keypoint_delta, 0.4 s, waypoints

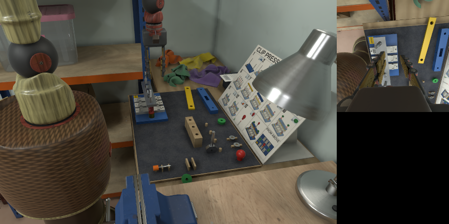R -53 429 964, 1 100 0, 99 -1 16, 42. Camera 551, 0 55 84, 100 0 0

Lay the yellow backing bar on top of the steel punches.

R642568536497500506498501493
